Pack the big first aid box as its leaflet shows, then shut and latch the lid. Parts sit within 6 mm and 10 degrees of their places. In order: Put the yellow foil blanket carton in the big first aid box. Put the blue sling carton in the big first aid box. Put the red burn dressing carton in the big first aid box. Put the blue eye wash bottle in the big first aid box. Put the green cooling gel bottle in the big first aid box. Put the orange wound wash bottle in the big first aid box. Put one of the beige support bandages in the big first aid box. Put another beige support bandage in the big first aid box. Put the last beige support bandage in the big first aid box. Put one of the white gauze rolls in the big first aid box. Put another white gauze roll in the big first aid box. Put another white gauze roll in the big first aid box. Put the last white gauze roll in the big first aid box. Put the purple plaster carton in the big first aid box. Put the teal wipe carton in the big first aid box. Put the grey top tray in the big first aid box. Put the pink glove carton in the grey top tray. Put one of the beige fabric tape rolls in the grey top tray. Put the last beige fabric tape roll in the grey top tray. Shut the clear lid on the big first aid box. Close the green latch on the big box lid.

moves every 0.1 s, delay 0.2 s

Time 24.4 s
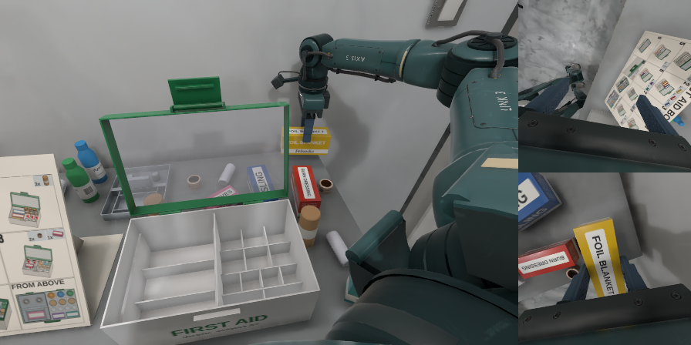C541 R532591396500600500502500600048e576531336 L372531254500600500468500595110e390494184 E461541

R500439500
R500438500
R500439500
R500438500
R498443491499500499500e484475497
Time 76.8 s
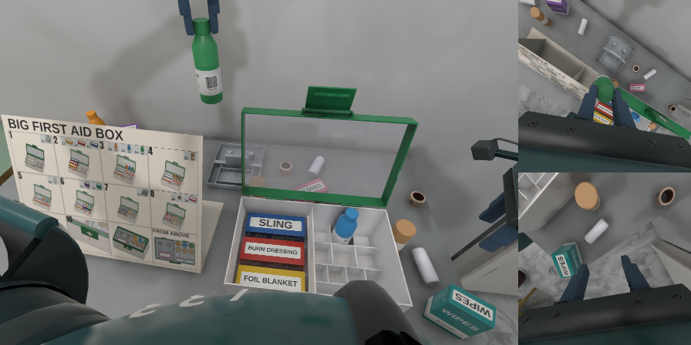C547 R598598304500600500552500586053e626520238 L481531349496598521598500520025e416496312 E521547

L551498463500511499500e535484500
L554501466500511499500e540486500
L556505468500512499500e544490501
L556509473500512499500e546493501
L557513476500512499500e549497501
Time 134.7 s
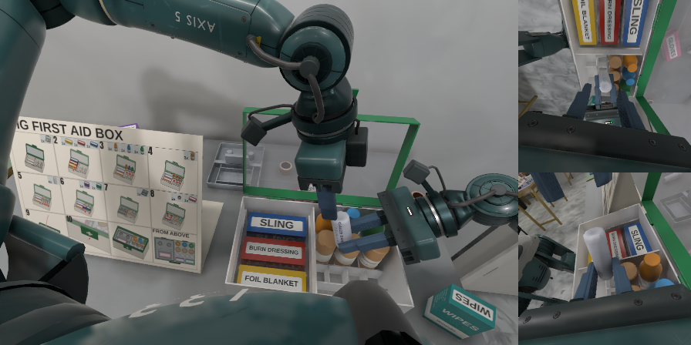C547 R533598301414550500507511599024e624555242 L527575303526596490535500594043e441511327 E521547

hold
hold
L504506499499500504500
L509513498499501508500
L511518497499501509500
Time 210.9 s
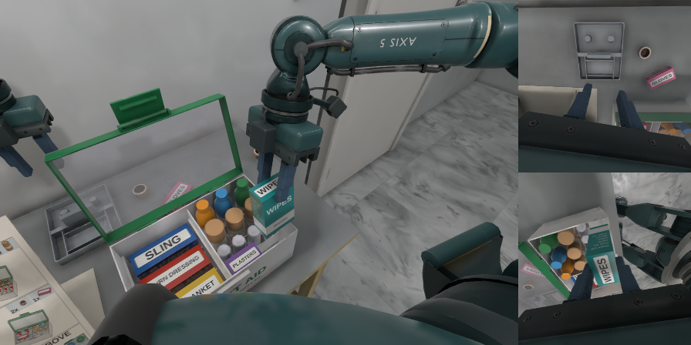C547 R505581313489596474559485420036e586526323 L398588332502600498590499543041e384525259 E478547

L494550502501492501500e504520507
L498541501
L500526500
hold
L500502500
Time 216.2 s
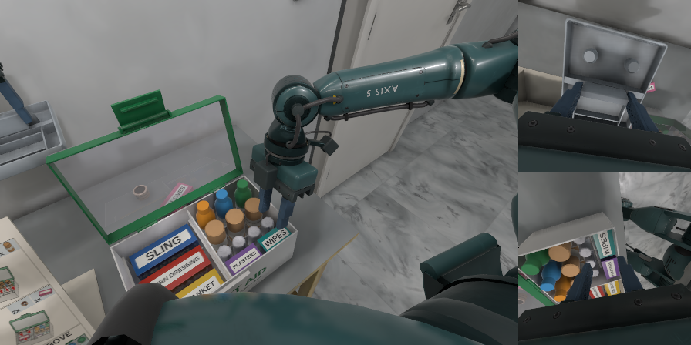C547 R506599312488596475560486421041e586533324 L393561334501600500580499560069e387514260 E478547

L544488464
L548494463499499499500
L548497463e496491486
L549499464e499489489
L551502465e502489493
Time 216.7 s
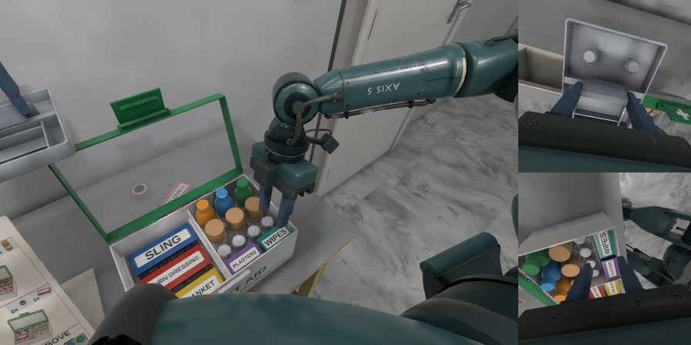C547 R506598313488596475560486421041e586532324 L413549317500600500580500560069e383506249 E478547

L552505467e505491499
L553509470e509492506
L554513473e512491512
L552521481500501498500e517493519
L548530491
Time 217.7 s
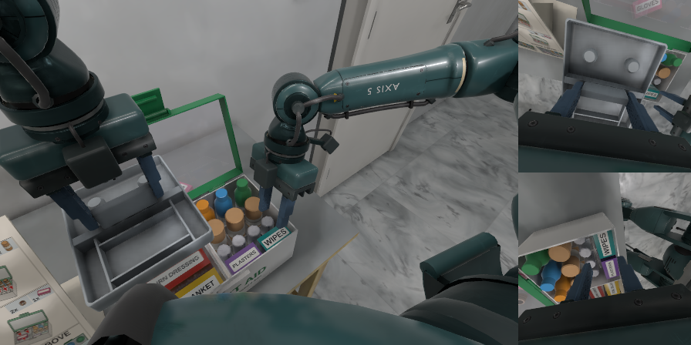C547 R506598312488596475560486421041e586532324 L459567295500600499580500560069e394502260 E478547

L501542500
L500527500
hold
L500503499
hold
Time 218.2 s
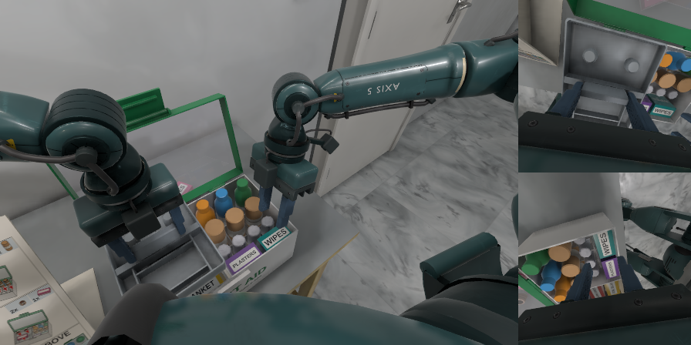C547 R506598312488596475560486421041e586532324 L460592296501600499580500560069e395513267 E478547

L500500500
L500503501501501501500
L500510502503501503500
L500516502503501503500
L500516501
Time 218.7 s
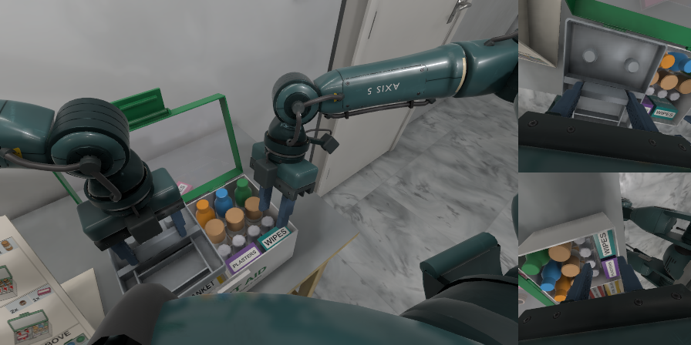C547 R506598313488596475560486421041e586532324 L460593296500600500580500560069e395513267 E478547

L500513500
L498510499
L498508498
L499509498
L500511499
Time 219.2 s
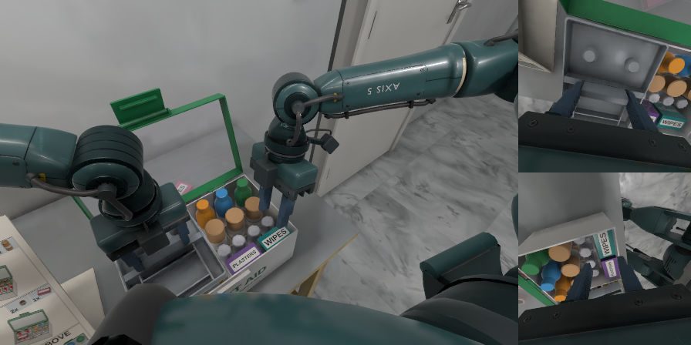C547 R506598313488596475560486421041e586532324 L460600297497600503581501559070e397516270 E478547

L500515500
L499518500e503507505
L499519500
L499520500
L499517500
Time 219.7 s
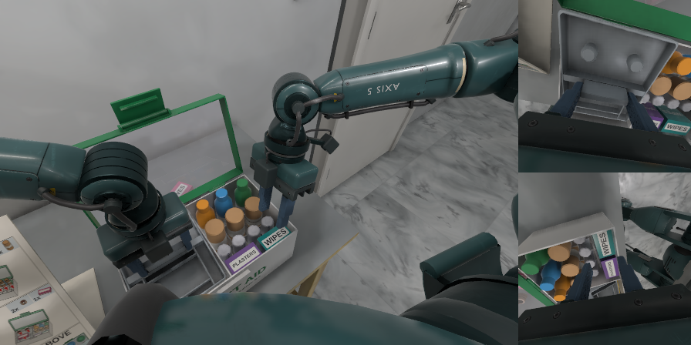C547 R506598313488596475560486421041e586533325 L460605297498600503581500559070e397518272 E478547

hold
hold
L498501500
L498491500
L499480500
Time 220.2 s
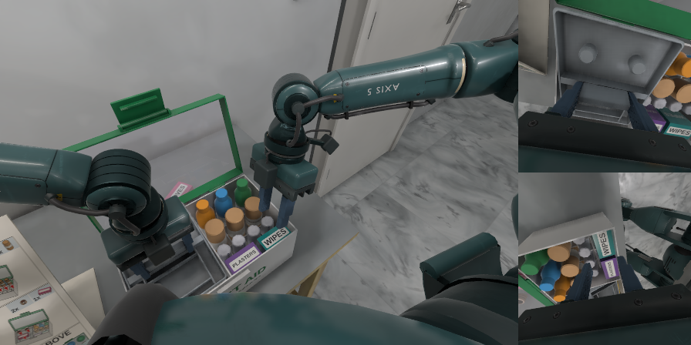C547 R506598313488596475560486421041e586533325 L460607297498600503580499559070e397520272 E478547

L500473500
L501474500
L500479500
L500487500
hold
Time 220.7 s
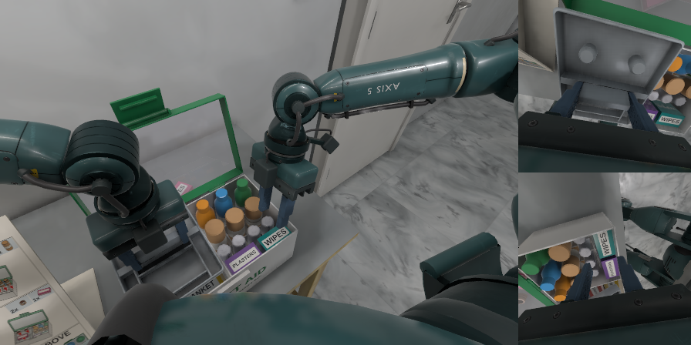C547 R506598313488596475560486421041e586532324 L460597296498600502581500559070e396515269 E478547

hold
hold
L501502500497500497500
L501505500493500495500
L501506500491500493500
L501506499491500492500
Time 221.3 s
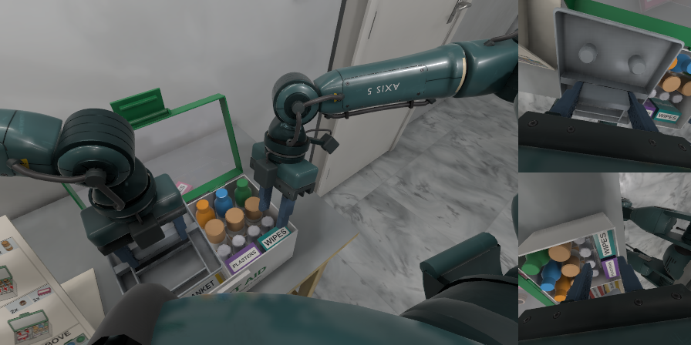C547 R506598313488596475560486421041e586532324 L460595296499600501581500559070e395514268 E478547

L501506498491500492500
L501506499492500493500
L501509500494501495500
L501513500
L500513498e502505503
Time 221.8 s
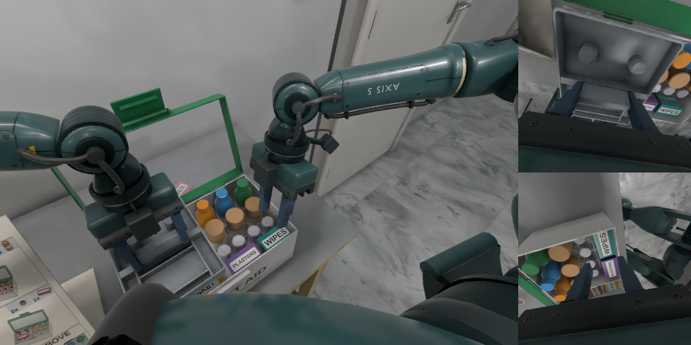C547 R506598313488596475560486421041e586532324 L461598296513598485581499559070e392522268 E478547

L499511498e502502502
L498509499
L499509499
L499511500
L500515500
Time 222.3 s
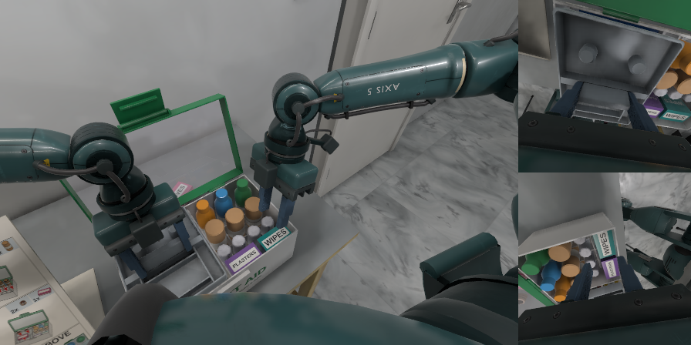C547 R506598313488596475560486421041e586532324 L460604295514597482581499559070e392525269 E478547

L500518500
L500517499
L500511499
hold
hold
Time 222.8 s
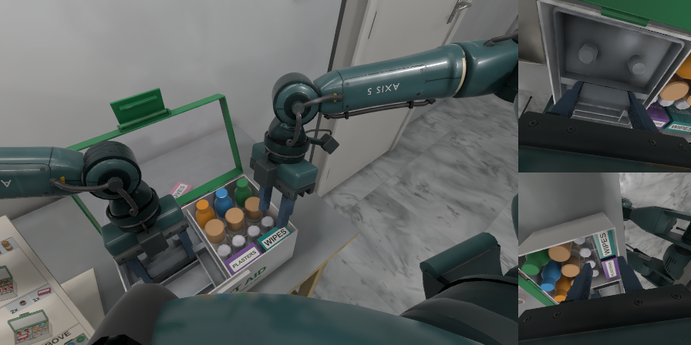C547 R506598312488596475560486421041e586532324 L460612295515597482581499559070e393530270 E478547

hold
R498495507499503504521 L500503500500500500510
R498489512498507510500 L500503500500500500508
R501485512496510515500
R504483509495511518500 L499500499
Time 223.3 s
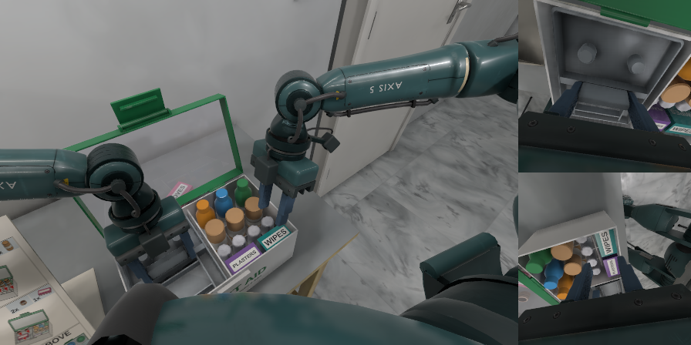C547 R506598313486596474559487420041e587533324 L461612295514597482581499559072e393530270 E478547

R504482509494512520500 L498493501
R502482510493513520500 L497484502500500499500
R499483514492512520500 L498475503
R495483519491511520500 L498470502500499500500
R490483526490510520500 L497461502500496501500e497475491
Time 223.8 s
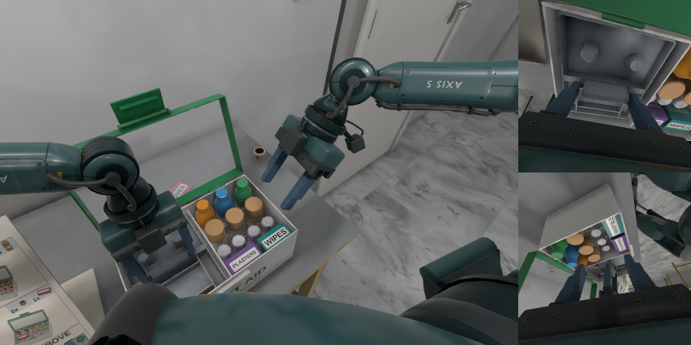C547 R507588320448581472542496409062e604536311 L460608296514597482581499559078e392529270 E478547

R487484531490510519500 L493451501501493503500
R483484535490509518500 L487446499501489504500
R480485538491508517500 L480447496501485505500
R478485541491507516500e481508518 L472452494501483505500
R477485543491506516500e476509521 L466456493502482506500
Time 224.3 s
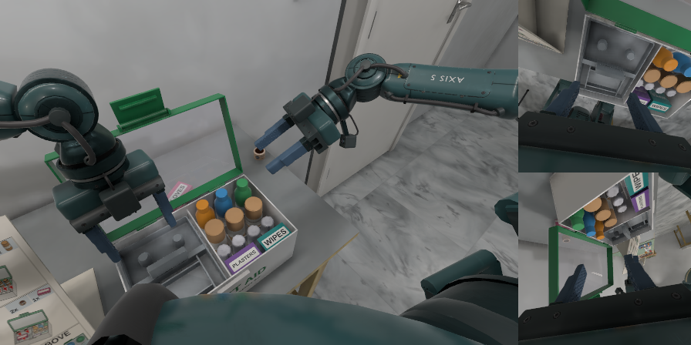C547 R500579335420553472528491404062e607540309 L455585296512598485573501568078e389516263 E478547

R477486542491505515500 L459464492503480506500
R478486540491504514500 L453473491503479506500e481490458
R482487534492504512500 L448484489503479505500e480497456
R487490525494503509500 L446493488503480505500e481504456
R494495513 L445501487503481505500e482512457
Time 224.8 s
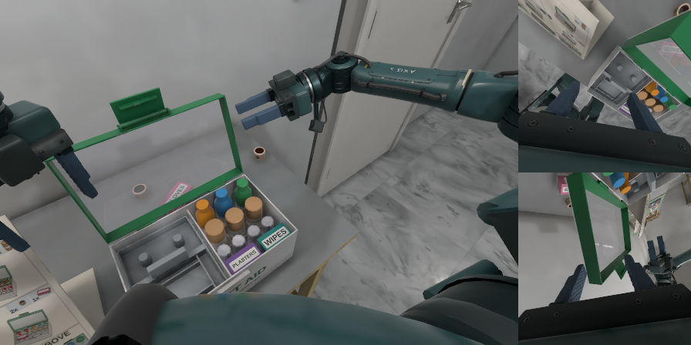C547 R489571357407525473523482404062e595546319 L435566292506600493545503589078e381506244 E478547

R498498505499501502500 L447504488503483504500e484515459
L456503491502487503500
L467500493501491503500
L482499496501496502500
hold
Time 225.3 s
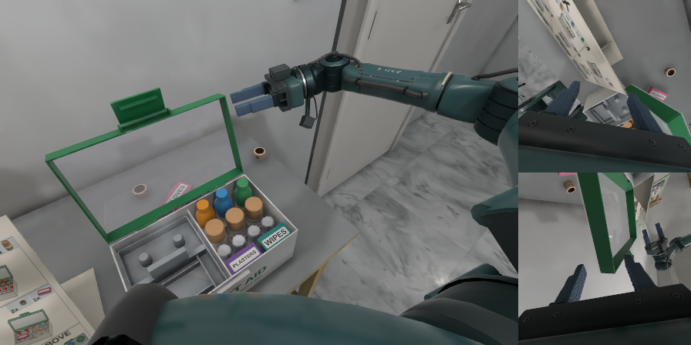C547 R487569362405518474522480405062e590548322 L411566287502600499517501598078e372511223 E478547

hold
hold
R489502497 L500500501500500500495
R479504494
R472506491 L500500500500500500495
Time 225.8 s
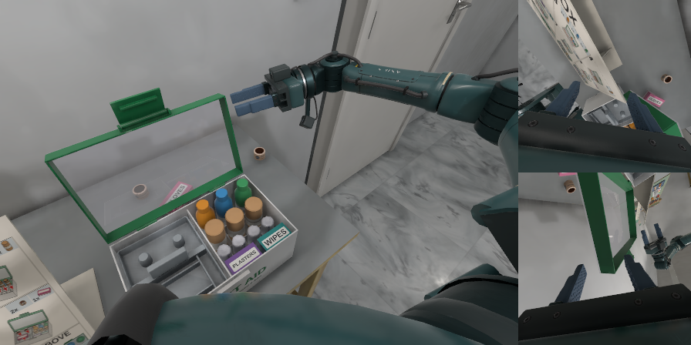C547 R487569362405518475522480405062e590548322 L406566286500600500514500599078e371513219 E478547

R473505491500499500500
R480502489502498502500 L500500500500500500495
R490499488505496505500
R502496484508493508500
R510493479510491510500
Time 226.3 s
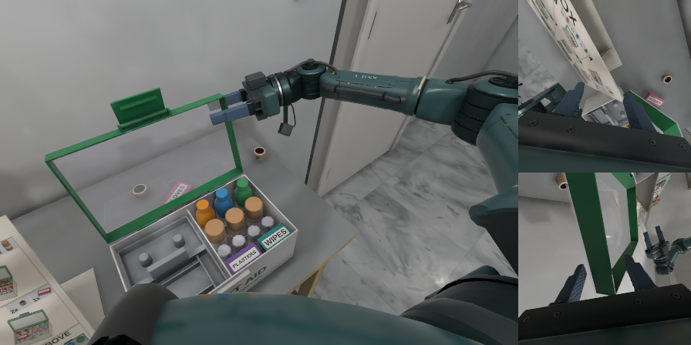C547 R475571357405516473524482405062e584550324 L406566286500600500514500599064e371513219 E478547

R515493477511490511500
R516495477512489511500
R515497477512489511500 L500500500500500500497
R515499478512490510500 L501501502500499500500
R515501478513490509500 L507505510500496500500
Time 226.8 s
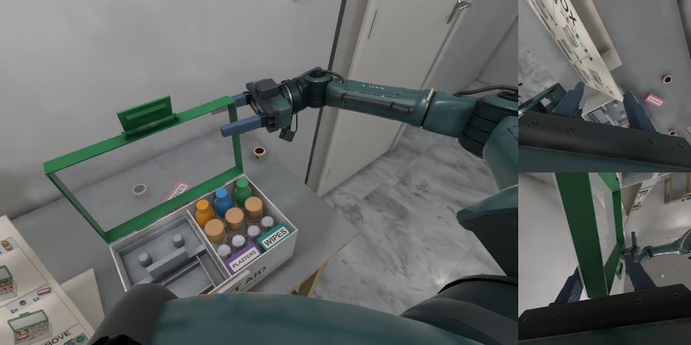C547 R480569346409506459541506409062e587554322 L406566286500600500514500599064e371513219 E478547

R515502479513490508500 L513508521500491500500
R515505480513490508500 L520505532500485500500
R515506480514490508500 L524500540500480500500e518482544
R515508480514490508500 L526497542501477500500
R516509480515490507500 L526498542501475501500
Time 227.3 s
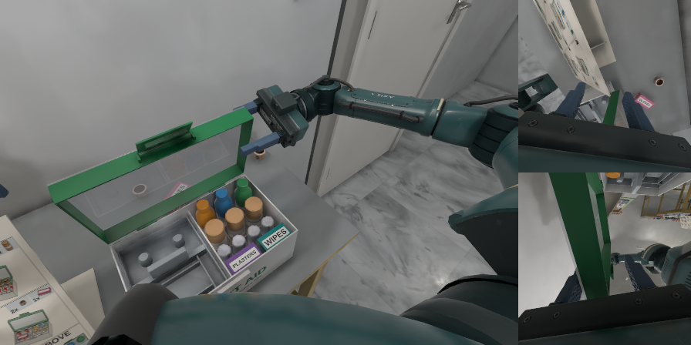C547 R488570335417504445553534422062e591557319 L412568296500600500497500600061e373510229 E478547

R516512480516490507500 L525505541501474501500
R516514482517491507500 L524513540501474500500
R517517481518491507500 L523522537501475500500
R517519482519491507500 L521529534501477500500e524506535
R517522482521492508500 L519536531501479500500
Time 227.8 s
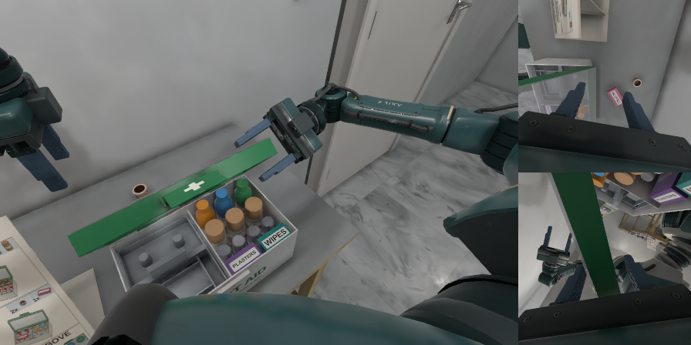C547 R497576325426511433558561446062e595558316 L426571317500600499453501588061e386505252 E478547

R516525484522493509500 L517542530501480500500
R513524487519494507500 L516545528501481500500
R510520491516495505500 L515546526502482500500
R506511495509497503500 L514548525502484500500
R502504498503499501500 L514548524501485501500
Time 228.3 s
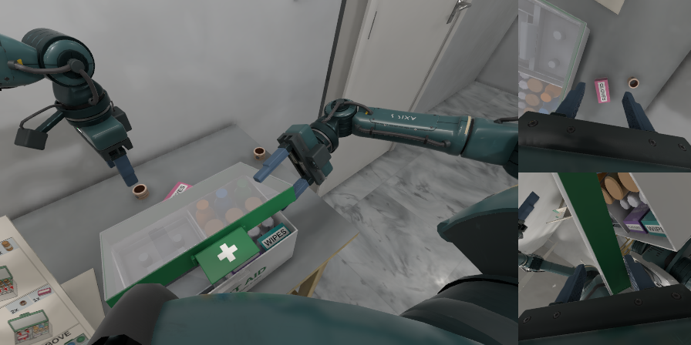C547 R504588316433527431553582480062e600558311 L436591333500600499424501565061e399513270 E478547

L515547524501486501500
L514544524501487500500
L512536522501489500500
L509525517501491500500
L505512509
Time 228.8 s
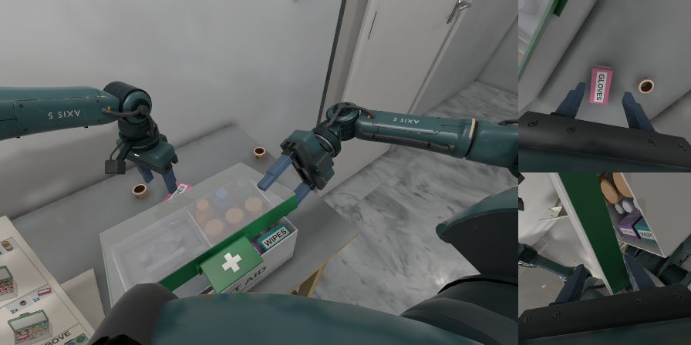C547 R505590315433529432552584485062e601558310 L444615346500600499409501542061e412529283 E478547

hold
L499500501
hold
L500500500
L501502500500499500500
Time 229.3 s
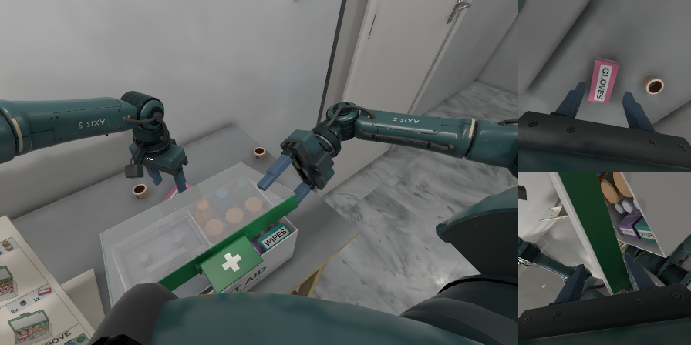C547 R505590315433529432552584485062e601558310 L446620349500600500407500537061e418536285 E478547

L502514502
L504527502500499500500
L503531501500499500500
L501526501
L500515501
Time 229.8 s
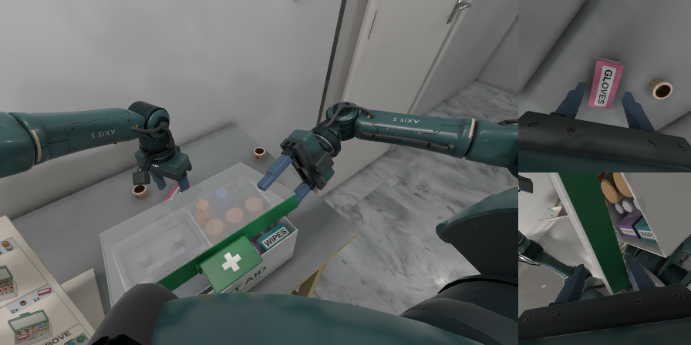C547 R505590315433529431552584485062e601558310 L447627350500600500407500536061e420540286 E478547

hold
L500500500
hold
L500500500500500500495
hold
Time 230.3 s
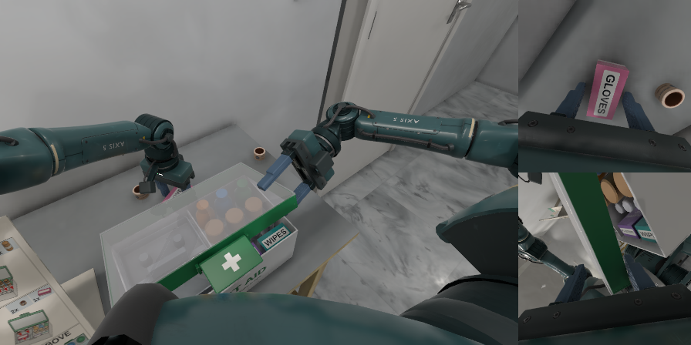C547 R505590315433529431552584485062e601558310 L447633350500600500406500535061e422545287 E478547

L500500500500500500495
hold
L500500500500500500495
hold
L500500500500500500495
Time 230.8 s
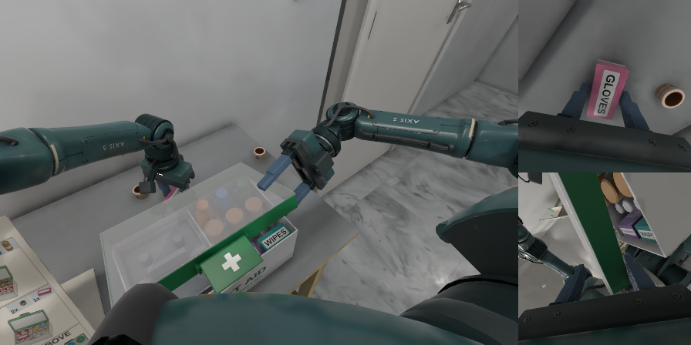C547 R505590315433529431552584485062e601558310 L447633350500600500406500535047e422545287 E478547

hold
L500500500500500500495
hold
L500498500500500500495
L500487500e498487500
R500498501499500500500 L498474499500502500500
R498490506493502498500 L492462493500506500500
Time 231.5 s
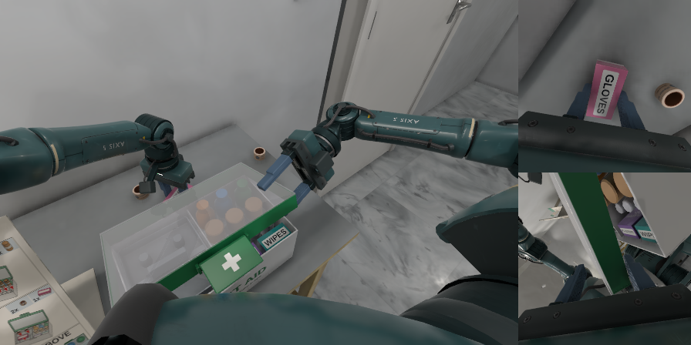C547 R505590315433529431552584485062e601558310 L447632350500600500406500535042e422545287 E478547

R496481512487504495500 L484457486499509500500
R492476518482506493500 L475455480499512500500
R489475520479507492500 L469457474499513500500
R487476521479507491500e488497511 L465460470499513500500
R486479520480508492500e489497510 L463463468499512500500
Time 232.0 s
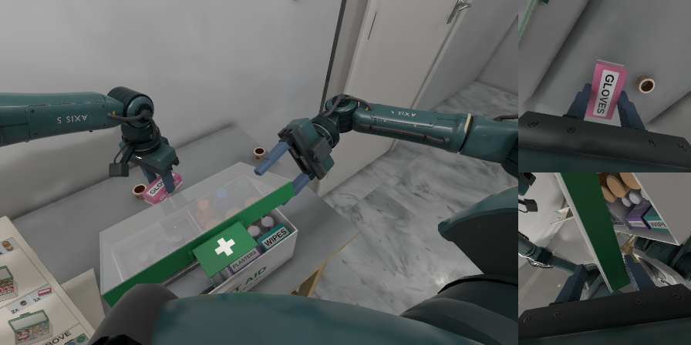C547 R504583320431522431556577469062e599558312 L441614345500600500411500546042e412529282 E478547

R485482519481509493500e492498507 L461465467499511499500
R484486518482510493500 L460466466499511499500
R484488519484510493500 L459468465498511500500
R484490519485510493500 L458469465499511500500e472484457
R484492518485510493500 L459471465499510500500
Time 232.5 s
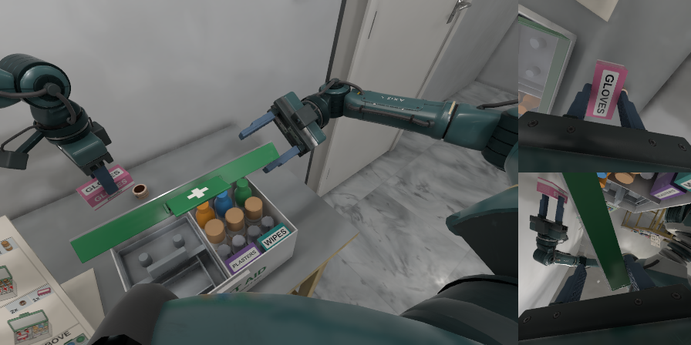C547 R496573330423508436558552437062e594556317 L422594329500600501423500564042e391515264 E478547

R483494517486510493500 L459472464499510500500
R481496517487510492500 L457472464499510500500
R481497518487510492500 L457472465499509500500
R481499518487510491500 L459473465499508500500
R481501519488510491500 L460474466499507500500
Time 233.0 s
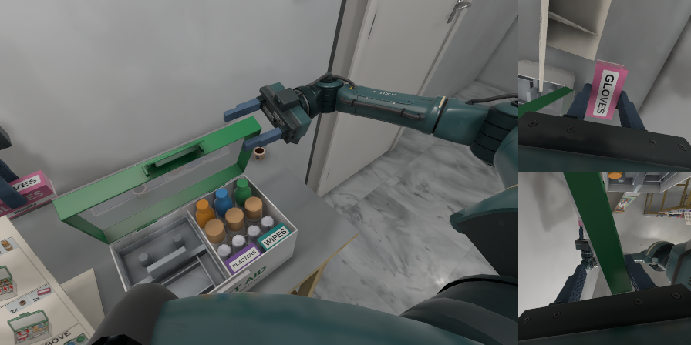C547 R488569340414503449550525417062e591556319 L400578311500600501437499578042e377510240 E478547

R482502520489510490500 L467479472499505500500e493502469
R482504521488510490500 L474484480499504501500
R484506522488510489500 L486492489
R486508522489510489500 L494498496
R493506520490509489500 L499500500499500500500
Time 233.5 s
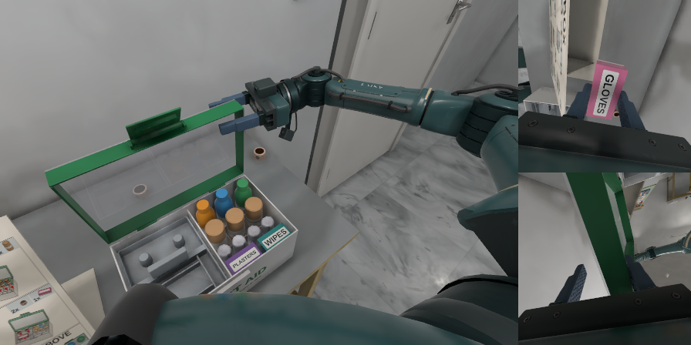C547 R478569350407509464536497407062e586554323 L382566296500600501446499584042e372512221 E478547

R502505518492506491500
R516500513
R526496509
R530493507501501501500
R527493505
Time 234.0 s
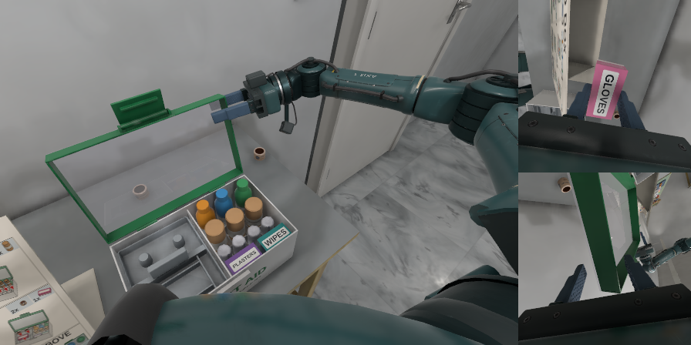C547 R477572359406519473523478405062e584550325 L381566295500600500447500585042e371512220 E478547

R516496502501500501500
R505499501
hold
hold
R502510505507499496495 L500485500
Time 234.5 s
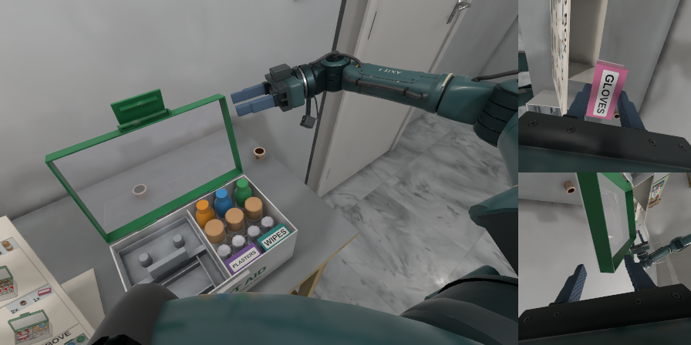C547 R487569362405518474522479405062e590549321 L381566295500600500447500585042e371512220 E478547

R503520511514498492500 L502470498
R504527516521497489497 L515464491500499500500
R505530518525495486500 L531470482
R506531518527494484500 L544484476500499500500e503491485
R507530517527492483500 L551498474500499499500
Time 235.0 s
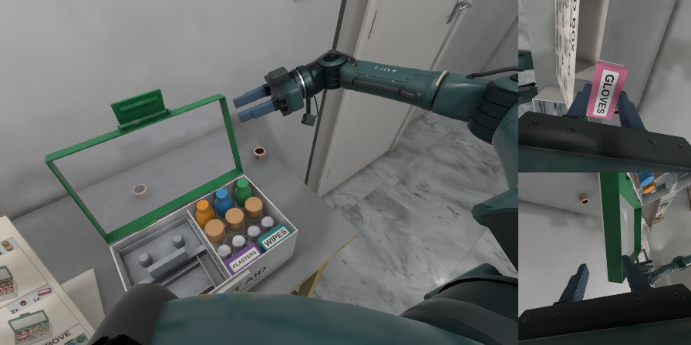C547 R488576365408531476523494403054e587548323 L383556293500600500446500584042e372509219 E478547

R507529517526491483500 L555509476500498499500
R507528517525490482500e487487507 L556515480
R507527516525488481500 L556522485499499499500
R507526516524487481500 L556526490499499499500e507487521
R507525516522486480500 L554530496e510484530
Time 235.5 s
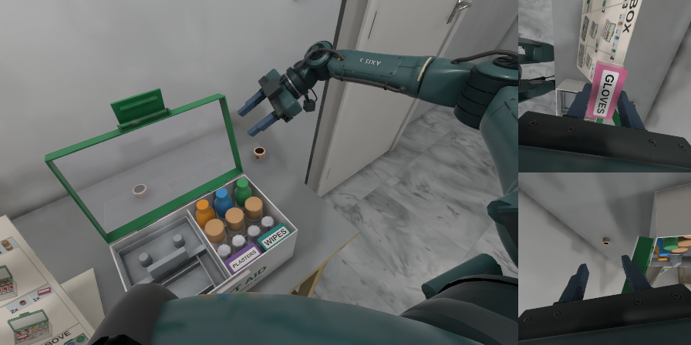C547 R491591374423562485539527412054e581543327 L406554282499600500445499583042e373506215 E478547

R508524517521485479500 L553533502500499499500e515483540
R508524516520484479500 L550536507500498498500e520487548
R508524517519483479500 L548538512e524491554
R509524517517482478500 L547539515
R509523517515482477500 L545539516501499499500
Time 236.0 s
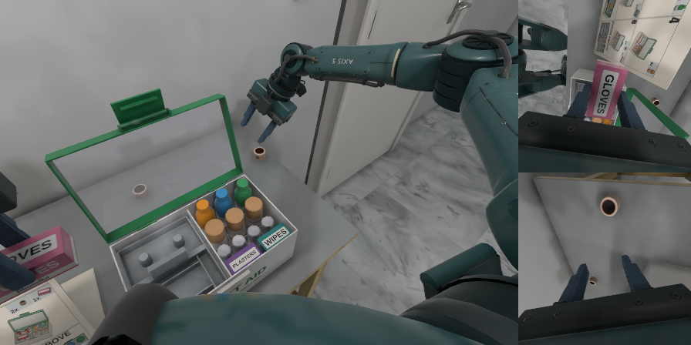C547 R495605383456590502573538444054e571538330 L436571279499600499443500582042e380498233 E478547

R508523517514482476500 L544539515
R508522516512483477500 L543538513
R507520514509486481500 L538531508e536509541
R505516512506490485500 L529523504e529506528
R502508506504495492500 L516512501
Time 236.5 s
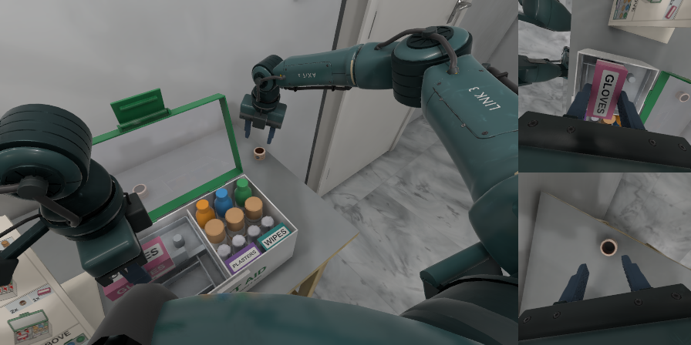C547 R500618391491598519597513479054e556538333 L459590286500600499441501581042e398500262 E478547

R501503502502498497500
hold
hold
R498514499 L501512500499499501500
R496527498 L502523500
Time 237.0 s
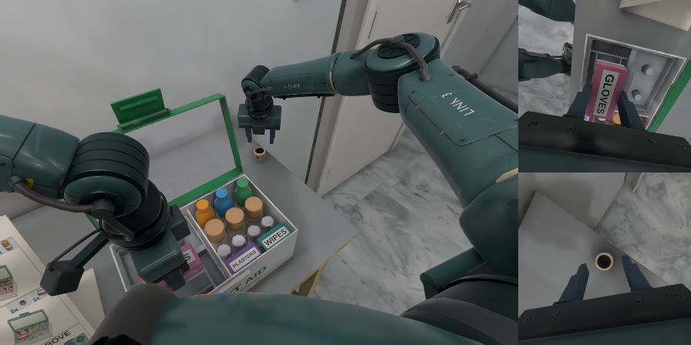C547 R501622395503597524599500490054e549540333 L467596287501600499441501581042e405501269 E478547

R497531498 L501529501500499501500
R499524500 L500528500
R500514500 L500525499
L500520500
L500512500
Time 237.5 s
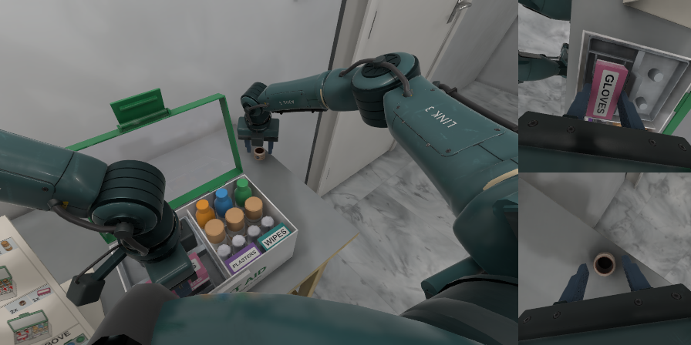C547 R500633394503597524599500489054e546547332 L467607287500600499440501580042e409507274 E478547

R500500500
R500500500
hold
R500500500500500500495 L500499500500500500510
L500500500500500500505
